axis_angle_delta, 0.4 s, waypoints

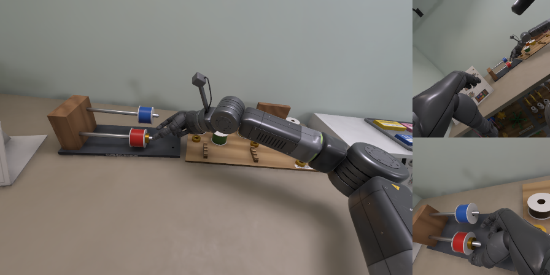R 674 -111 866, 13 85 -51, 92 -29 -25, 42, tips 15 8 125, 15 84 126, 6 45 70, -10 42 62, -21 39 57. L 200 330 1066, 45 -21 -87, -79 37 -50, 96, tips 15 12 123, 21 -106 124, 4 -106 125, -13 -107 122, -28 -104 102. Base. Head -24 20. Camera 240 -37 1172, 71 -39 -59, -39 -91 13

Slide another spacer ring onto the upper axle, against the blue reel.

right position: 0.0 -3.7 1.6; rotation: -0.95 -0.04 0.31 23.9; gripper: 5.2; thumb: 0.0 -0.8 0.0; index: 0.0 0.9 -0.1; middle: 0.0 -0.1 0.4; ring: 0.0 -0.1 0.3; little: 0.0 0.0 0.3
left position: 0.0 0.0 0.0
base: 0.0 0.0 0.0
